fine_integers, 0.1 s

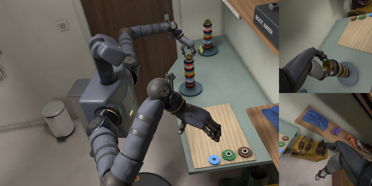R 460 -279 581, 0 0 -100, 100 0 0, 96, tips 15 -12 123, 21 106 124, 4 106 125, -13 107 122, -28 104 102. L 341 647 298, 0 0 -100, -96 27 0, 30, tips 15 -24 124, 24 -69 125, 6 -68 125, -10 -41 57, -22 -42 51. Camera 511 -873 1256, -28 73 -62, 96 21 -18
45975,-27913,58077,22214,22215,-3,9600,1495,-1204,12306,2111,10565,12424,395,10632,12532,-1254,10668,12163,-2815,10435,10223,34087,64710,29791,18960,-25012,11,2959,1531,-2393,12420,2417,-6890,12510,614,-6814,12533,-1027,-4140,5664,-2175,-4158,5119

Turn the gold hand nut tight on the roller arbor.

46007,-27983,58043,22214,22220,-3,9600,1492,-1200,12307,2112,10562,12425,393,10631,12533,-1256,10666,12164,-2816,10434,10224,34137,64605,29788,13012,-28559,-7,1470,1719,-5117,11528,2238,-5517,12123,566,-5260,11938,-1013,-4324,5579,-2107,-4075,5166
